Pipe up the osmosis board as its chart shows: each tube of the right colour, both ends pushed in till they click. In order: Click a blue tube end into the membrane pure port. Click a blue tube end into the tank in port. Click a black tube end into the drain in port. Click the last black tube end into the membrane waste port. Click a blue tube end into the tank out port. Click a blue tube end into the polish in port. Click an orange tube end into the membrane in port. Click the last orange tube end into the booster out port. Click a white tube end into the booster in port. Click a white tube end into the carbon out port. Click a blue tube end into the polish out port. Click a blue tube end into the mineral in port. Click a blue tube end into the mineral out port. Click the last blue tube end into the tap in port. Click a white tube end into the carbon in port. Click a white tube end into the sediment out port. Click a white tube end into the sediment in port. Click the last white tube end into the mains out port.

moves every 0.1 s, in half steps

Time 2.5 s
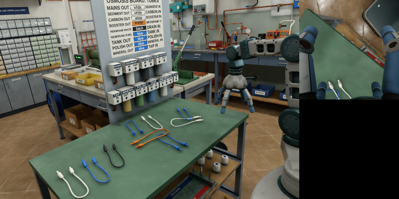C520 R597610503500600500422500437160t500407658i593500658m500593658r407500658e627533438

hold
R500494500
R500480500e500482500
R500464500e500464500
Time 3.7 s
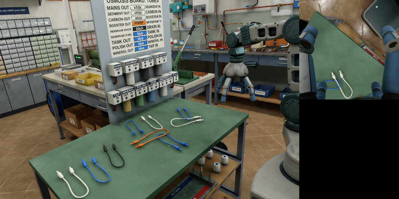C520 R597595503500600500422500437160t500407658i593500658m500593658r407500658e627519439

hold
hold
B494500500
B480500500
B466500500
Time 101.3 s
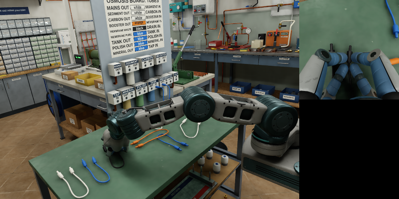C520 R450631460473575561586547480012t500483657i518500658m500514657r485500656e531567411

Rt500505500i494500500m500497501r502500502
R503508499t500505500i494500500m500497501r502500501
Rt500505500i494500500m500495500r504500501
Rt500505500i494500500m500494500r505500500
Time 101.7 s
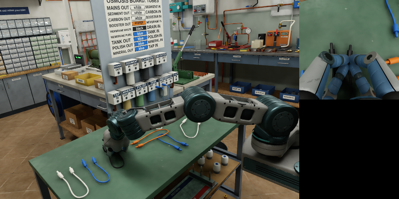C520 R450631460473575561586547480005t500488658i512500658m500512658r487500658e532567411

R502510501t500505500i494500499m500499499r501500500
R504510501t500506500i492500499r500500499
R504504499t500507499i491500498
R509498499t500508498i491500498
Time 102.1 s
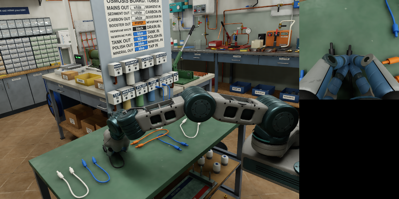C520 R451631460473575561586547480004t500490660i511500660m500513658r486500658e532567411

R512486496t500506497i491500496m500494498r505500499
R513476492t500510494i486500492m500489495r511500495
R514468490t500511494i485500491m500487494r512500495
R515468493t500511494i484500491m500487494r512500494
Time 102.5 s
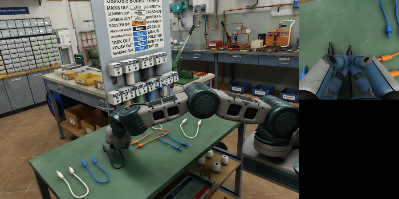C520 R453626458473575561586547480002t500491659i510500660m500512658r487500658e534563409

R513472492t500512494i483500490m500486493r513500493
R510478495i482500490m500485493r514500493
R505488498t500513493i480500489m500484491r516500492
hold
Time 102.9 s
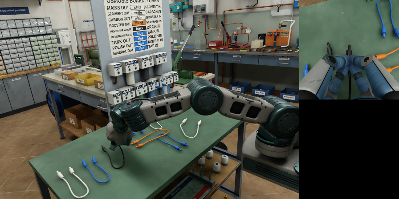C520 R455622457474575561586547480001t500491659i510500660m500511658r487500658e537560408

hold
hold
hold
hold
Re501490503
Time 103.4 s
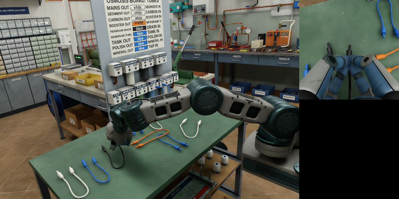C520 R455622457474575561586546480001t500491659i510500660m500511658r487500658e536560408

R503498499e502478505
R515492501496494494500e514470507
R532486505491488488500e533462510
R564482510489484483500
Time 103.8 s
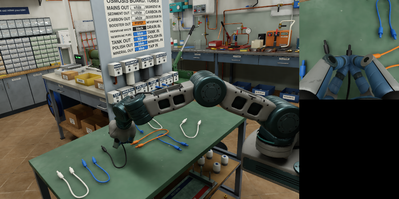C520 R460620458474579556590541483001t500491659i510500660m500511658r487500658e539554410

R593484519488482479500e569420521
R609486527487482476500e576408530
R617488536485486477500e577416534
R618490545481492481500e579434535
